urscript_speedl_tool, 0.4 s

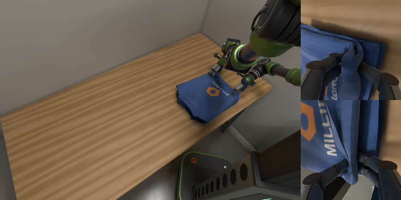R 565 870 658, -43 86 -27, 73 50 46, 5, tips 0 -11 142, 12 12 145, -12 12 144. L 459 869 817, -44 84 -30, 71 53 46, 4, tips 0 11 142, 12 -10 145, -12 -10 145. Base. Camera 1769, 2 82 57, 100 -3 0

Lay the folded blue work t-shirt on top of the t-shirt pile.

speedl(in_tool([0.002, 0.000, -0.004, -0.05, 0.00, 0.00]), a=5) # right
rq_move(211) # right
set_thumb([0.000, -0.086, 0.040]) # right
set_index([0.000, 0.070, 0.026]) # right
set_middle([0.000, 0.067, 0.026]) # right
speedl(in_tool([0.001, 0.003, -0.002, -0.06, 0.00, 0.00]), a=5) # left
rq_move(217) # left
set_thumb([0.000, 0.081, 0.038]) # left
set_index([0.000, -0.073, 0.027]) # left
set_middle([0.000, -0.073, 0.028]) # left
set_base([0.000, 0.000, 0.000])
